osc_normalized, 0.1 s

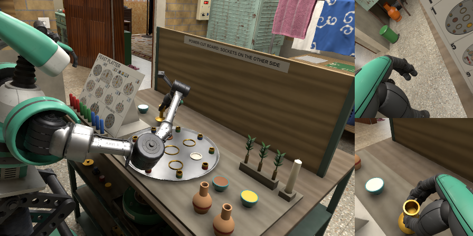R 651 -53 104, -25 51 -82, 90 43 0, 22, tips 16 28 124, 24 66 125, 5 66 125, -10 41 57, -21 40 52. L 410 456 203, -1 0 -100, -98 -17 1, 67, tips 15 -6 125, 24 -88 126, 6 -88 125, -10 -40 66, -22 -39 60. Base. Camera -71 -927 620, 61 65 -45, 75 -66 7

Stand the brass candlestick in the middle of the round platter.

[-0.029, -0.136, 0.031, -0.010, -0.003, -0.057, 0.84, -0.007, 0.000, 0.000, 0.000, 0.000, 0.000, 0.000, 0.000, 0.000, 0.000, 0.000, 0.000, 0.000, 0.000, 0.000, 0.000, 0.000, 0.000, 0.000, 0.000, 0.000, -0.40, 0.000, 0.000, 0.000, 0.000, 0.000, 0.000, 0.000, 0.000, 0.000, 0.000, 0.000, 0.000, 0.000, 0.000, 0.000, 0.000, 0.000, 0.000]
